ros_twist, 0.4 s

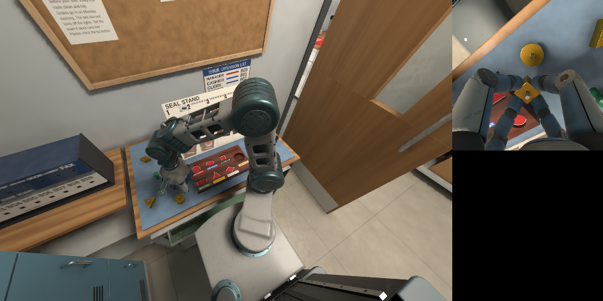R 347 178 90, 0 1 -100, 98 17 0, 22, tips 0 -22 156, 21 0 157, 0 19 157, -20 0 157. Base. Head -26 52. Camera 7 130 693, 55 -27 -79, -44 -90 0

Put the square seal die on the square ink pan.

twist: {linear: {x: 0.078, y: -0.214, z: 0.000}, angular: {x: 0.01, y: -0.02, z: -0.15}}
gripper: {position: 0.008}
thumb: {thumb_x: 0.000, thumb_y: 0.000, thumb_z: 0.000}
index: {index_x: 0.000, index_y: 0.000, index_z: 0.000}
middle: {middle_x: 0.000, middle_y: 0.000, middle_z: 0.000}
ring: {ring_x: 0.000, ring_y: 0.000, ring_z: 0.000}
cmd_vel: {linear: {x: 0.000, y: 0.000}, angular: {z: 0.000}}
head: {pan: 0.00, tilt: 0.00}
